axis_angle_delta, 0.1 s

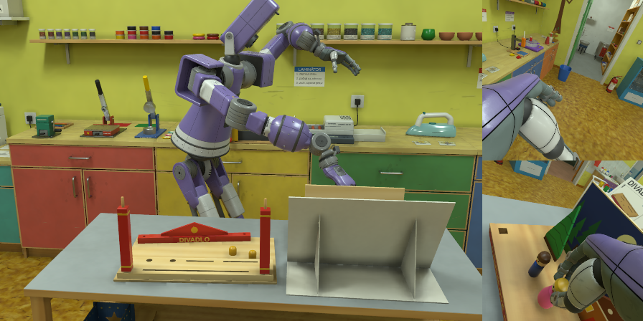R 686 -257 111, 2 4 -100, 93 -36 0, 16, tips 16 30 124, 24 61 125, 7 62 125, -10 43 57. L 477 245 513, 64 -40 -65, -53 -85 0, 96, tips 15 12 123, 21 -106 124, 4 -106 125, -13 -107 122. Base. Camera 1243 -1769 704, -52 81 -27, 84 54 0

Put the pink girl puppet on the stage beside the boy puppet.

right position: 0.0 0.0 -0.3; gripper: 0.2; thumb: 0.1 0.8 -0.2; index: -0.1 -0.3 -0.1; middle: 0.0 -0.4 -0.1; ring: 0.0 0.0 0.1
left position: 0.0 0.0 0.0
base: 0.0 0.0 0.0
